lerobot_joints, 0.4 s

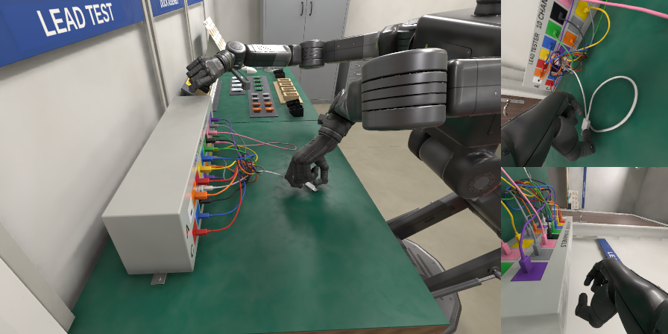R joints 79 37 -65 64 137 -35 -120, 731 -150 184, 83 31 -47, -13 92 38, 6, tips 17 32 106, 18 62 108, 6 43 74, -10 40 66, -21 39 59. L joints 101 16 -117 119 56 -101 108, 409 104 3, -6 40 -91, -99 -15 0, 15, tips 17 -26 107, 17 -69 107, 6 -44 74, -10 -40 66, -22 -40 59. Torso joints 222. Base. Camera 572 622 431, -2 -83 -56, -100 4 -2
{"right_j1.pos": 78.9, "right_j2.pos": 37.2, "right_j3.pos": -65.2, "right_j4.pos": 63.6, "right_j5.pos": 136.8, "right_j6.pos": -34.7, "right_j7.pos": -120.2, "right_grip.pos": 7, "right_thumb_x.pos": 17.2, "right_thumb_y.pos": 31.5, "right_thumb_z.pos": 106.4, "right_index_x.pos": 17.8, "right_index_y.pos": 62.3, "right_index_z.pos": 107.8, "right_middle_x.pos": 6.0, "right_middle_y.pos": 43.3, "right_middle_z.pos": 73.9, "right_ring_x.pos": -9.6, "right_ring_y.pos": 40.2, "right_ring_z.pos": 66.2, "right_little_x.pos": -21.4, "right_little_y.pos": 38.7, "right_little_z.pos": 59.3, "left_j1.pos": 101.2, "left_j2.pos": 15.9, "left_j3.pos": -116.6, "left_j4.pos": 119.2, "left_j5.pos": 55.5, "left_j6.pos": -100.6, "left_j7.pos": 107.7, "left_grip.pos": 16, "left_thumb_x.pos": 16.9, "left_thumb_y.pos": -25.7, "left_thumb_z.pos": 106.7, "left_index_x.pos": 17.1, "left_index_y.pos": -68.5, "left_index_z.pos": 107.4, "left_middle_x.pos": 6.4, "left_middle_y.pos": -43.8, "left_middle_z.pos": 73.8, "left_ring_x.pos": -10.0, "left_ring_y.pos": -40.4, "left_ring_z.pos": 66.2, "left_little_x.pos": -21.6, "left_little_y.pos": -39.6, "left_little_z.pos": 59.1, "t1.pos": 222.0, "forward.pos": 0.0, "left.pos": 0.0, "turn_left.pos": 0.0}

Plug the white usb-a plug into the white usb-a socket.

{"right_j1.pos": 78.9, "right_j2.pos": 37.2, "right_j3.pos": -65.2, "right_j4.pos": 63.6, "right_j5.pos": 136.8, "right_j6.pos": -34.7, "right_j7.pos": -120.2, "right_grip.pos": 6, "right_thumb_x.pos": 17.4, "right_thumb_y.pos": 30.9, "right_thumb_z.pos": 106.5, "right_index_x.pos": 17.9, "right_index_y.pos": 62.5, "right_index_z.pos": 107.5, "right_middle_x.pos": 5.7, "right_middle_y.pos": 43.3, "right_middle_z.pos": 73.5, "right_ring_x.pos": -9.6, "right_ring_y.pos": 40.3, "right_ring_z.pos": 66.3, "right_little_x.pos": -20.9, "right_little_y.pos": 38.8, "right_little_z.pos": 58.9, "left_j1.pos": 102.4, "left_j2.pos": 16.5, "left_j3.pos": -115.4, "left_j4.pos": 120.0, "left_j5.pos": 56.8, "left_j6.pos": -101.2, "left_j7.pos": 107.0, "left_grip.pos": 16, "left_thumb_x.pos": 17.2, "left_thumb_y.pos": -25.3, "left_thumb_z.pos": 106.7, "left_index_x.pos": 16.3, "left_index_y.pos": -69.1, "left_index_z.pos": 107.3, "left_middle_x.pos": 6.4, "left_middle_y.pos": -43.8, "left_middle_z.pos": 73.9, "left_ring_x.pos": -10.0, "left_ring_y.pos": -40.4, "left_ring_z.pos": 65.7, "left_little_x.pos": -20.8, "left_little_y.pos": -38.9, "left_little_z.pos": 59.7, "t1.pos": 222.0, "forward.pos": 0.1, "left.pos": 0.0, "turn_left.pos": 0.0}
